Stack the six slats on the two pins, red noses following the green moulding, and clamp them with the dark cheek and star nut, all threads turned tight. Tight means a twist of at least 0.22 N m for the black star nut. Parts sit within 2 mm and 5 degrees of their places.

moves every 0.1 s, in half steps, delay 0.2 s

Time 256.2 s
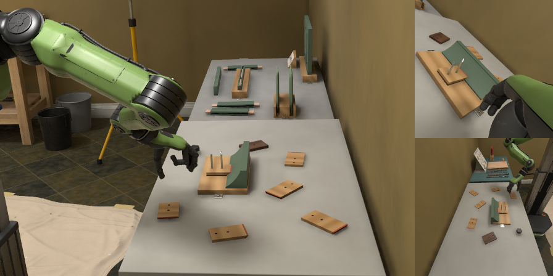C522 R470670610506600505597493524066t515506624i524587625m507587625r490540566e469597537

R483540461494528508500
R488526474496520505500
R494512489
R497504496
hold
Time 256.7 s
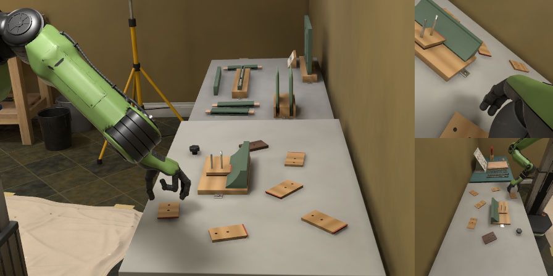C522 R466678600500600500600500501066t515506624i524587625m507587625r490540566e458608531

R500500500500500500500
R500502500
R500510500e500512500
R500526500e500528500
R500540500e500542500
R497544501e500546500
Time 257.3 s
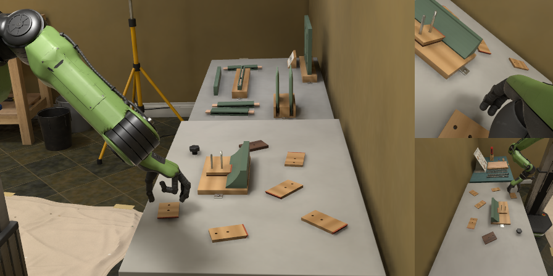C522 R466681600500600500600500501066t515506624i524587625m507587625r490540566e458611531

R497538501e500542500
R498524499e500526500
hold
Rm500500501
hold
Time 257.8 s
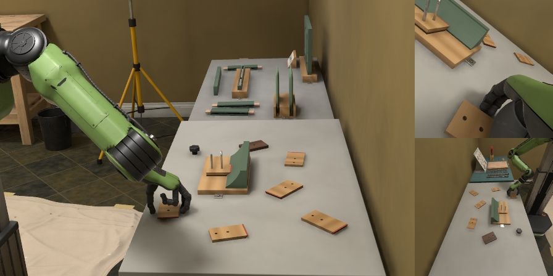C522 R466688601500600500600500501066t515507624i524587625m507588625r490540566e458619531

hold
Rt500504500i500495500m500496501
Rt500505500i500494500m500495501
Ri500494500
R500506500t500505500i500494500m500495500
Rt500505500i500495500
